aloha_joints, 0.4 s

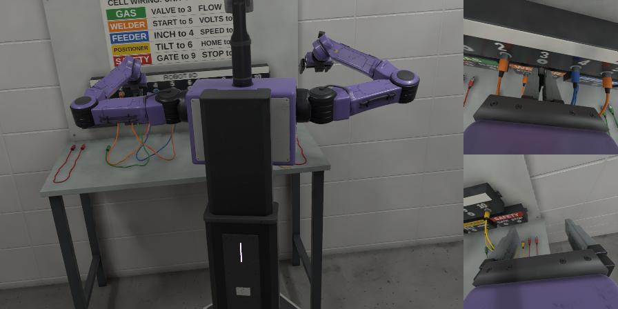R joints 99 72 102 125 45 76 25, 555 -224 1109, 79 18 -59, 23 -97 0, 94. L joints 103 102 89 116 50 73 12, 506 519 1031, 69 18 -70, 24 -97 0, 14. Torso joints 701. Base. Camera -1446 -211 1628, 90 16 -41, 15 -99 -6
[1.804, 1.784, 1.548, 2.032, 0.864, 1.279, 0.202, 0.15, 1.721, 1.251, 1.778, 2.187, 0.792, 1.330, 0.441, 1.00, 0.701, 0.000, 0.000, 0.000]

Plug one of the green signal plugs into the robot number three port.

[1.805, 1.733, 1.549, 1.962, 0.902, 1.295, 0.153, 0.01, 1.721, 1.252, 1.778, 2.187, 0.792, 1.330, 0.441, 1.00, 0.701, 0.000, 0.000, 0.000]
